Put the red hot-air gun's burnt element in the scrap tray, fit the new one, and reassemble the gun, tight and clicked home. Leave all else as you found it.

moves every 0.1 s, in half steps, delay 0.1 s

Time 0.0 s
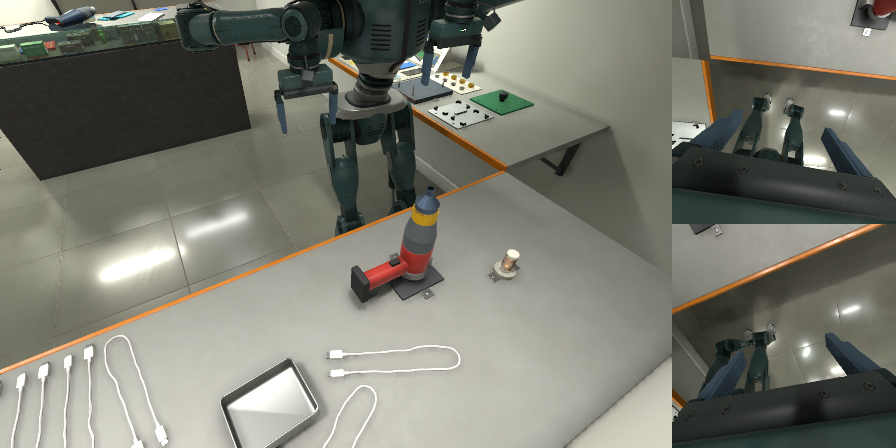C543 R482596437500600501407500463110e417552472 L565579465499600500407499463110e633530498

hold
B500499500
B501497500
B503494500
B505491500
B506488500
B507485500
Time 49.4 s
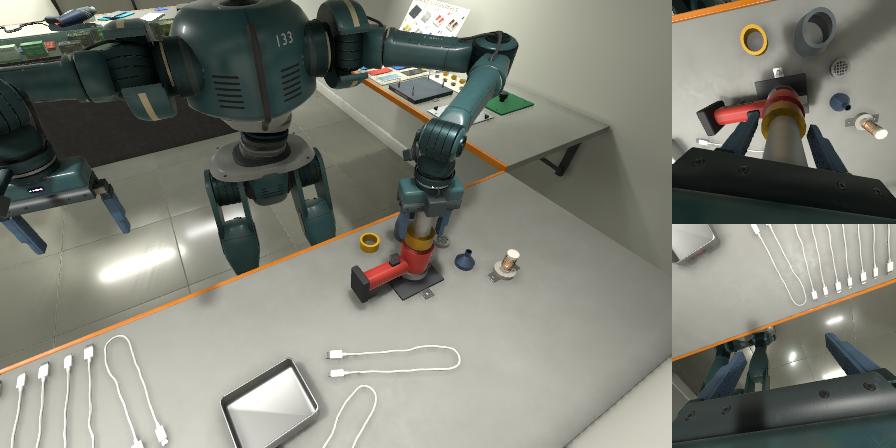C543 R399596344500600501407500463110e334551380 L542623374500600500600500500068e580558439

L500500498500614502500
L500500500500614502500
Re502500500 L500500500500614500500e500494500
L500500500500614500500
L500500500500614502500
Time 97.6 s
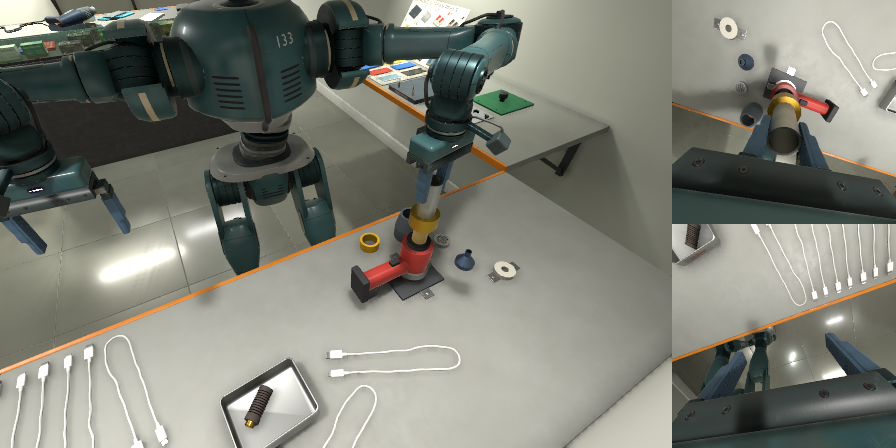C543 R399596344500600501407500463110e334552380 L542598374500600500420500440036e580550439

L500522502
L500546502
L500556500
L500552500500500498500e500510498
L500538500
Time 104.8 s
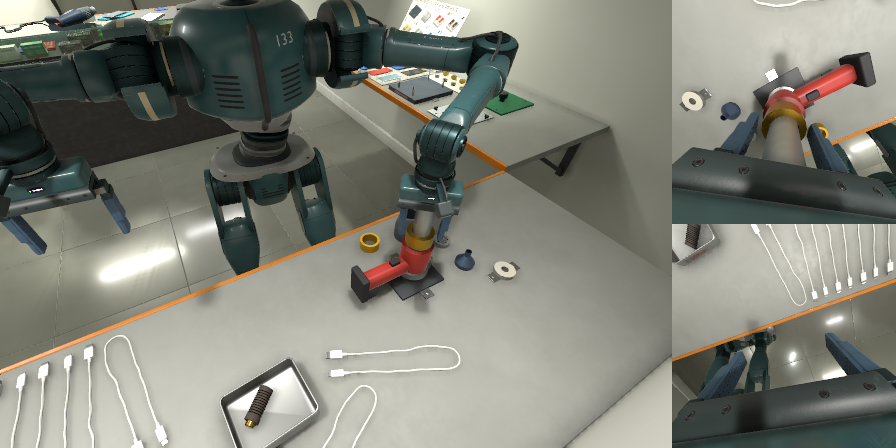C543 R399596344500600501407500463110e334551380 L542624374500600500402500521068e580558439

L500500500500410500500
L500498500500392500500
L500500500500388500500
L500500500500386500500
L500500500500388500500e502498500
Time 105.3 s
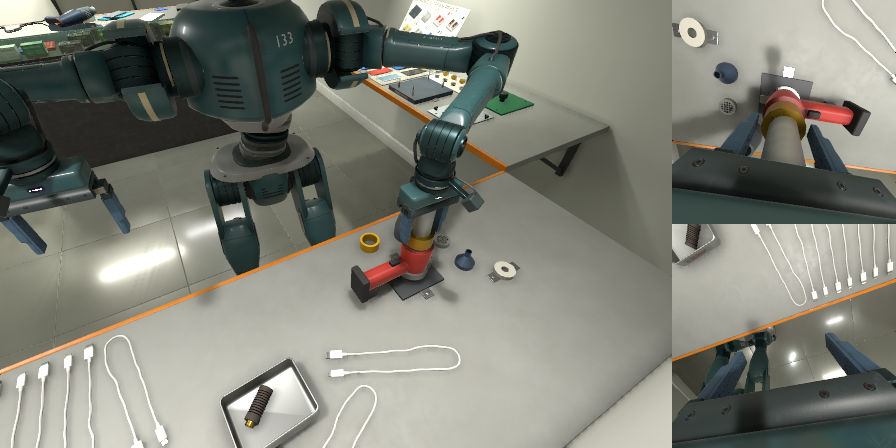C543 R399596344500600501407500463110e334551380 L542624374500600500421500439068e580558439

L500500500500388498500
L500500500500388498500
L500500500500388500500
L502500500500386500500e502498502
L500500500500386500500
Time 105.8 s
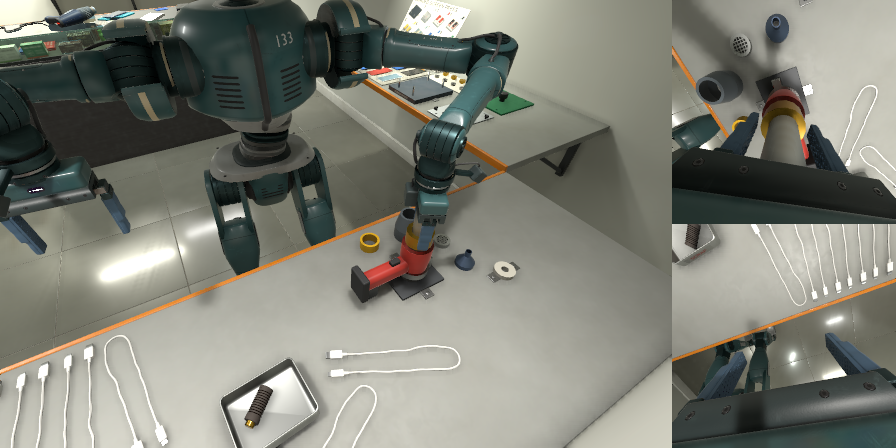C543 R399596344500600501407500463110e334551380 L542624374500600500504500400068e580559439

L500498500498388498500
L500500502500388498500
L500500500500388500500e502496500
L500500500500388500500
L500498500500386498500
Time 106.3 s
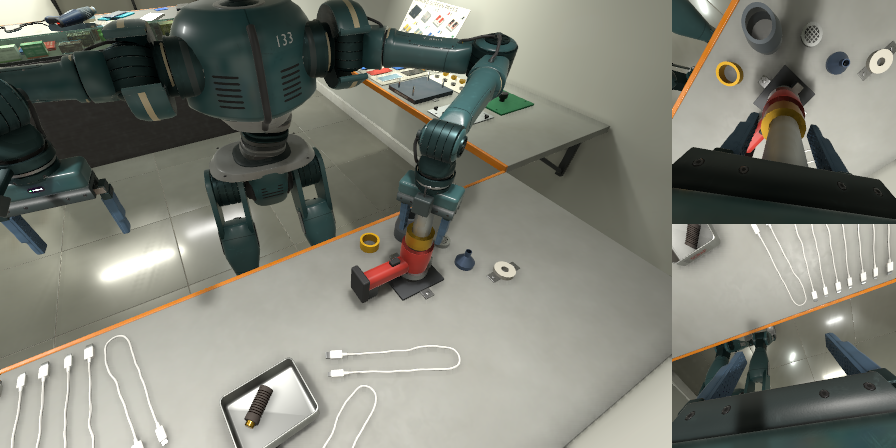C543 R399596344500600501407500463110e334552380 L542623374500600500594500465068e580558439

L500500500500386498500
L500500500498386500500
L500500500498388500500e500498500
L500500500500388500500
L500500498500386500500
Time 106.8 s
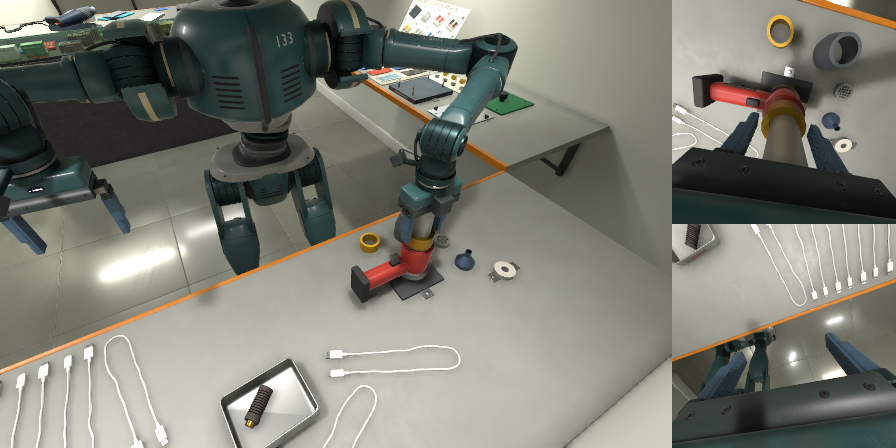C543 R399595344500600501407500463110e334551380 L542623374500600499576500565068e580559439

L500500500500388500500
L500500500500388500500e500496498
L500500500500396500478
L500498500500436498500
L500500500500476500500
